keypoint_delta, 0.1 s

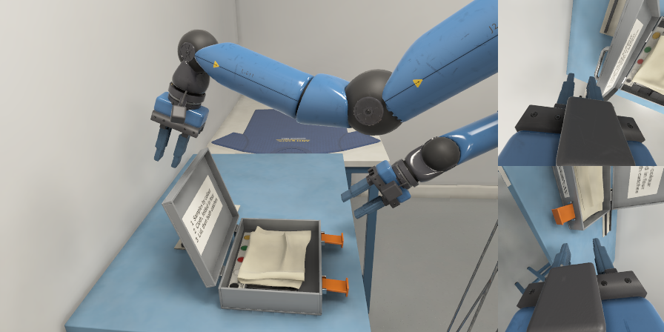R 218 478 807, -80 59 13, -58 -81 9, 45. L -186 290 723, -40 91 6, 90 41 -15, 27. Base. Camera 579, -3 41 91, 100 7 0

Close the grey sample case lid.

R500500500 L498504501 B500500500
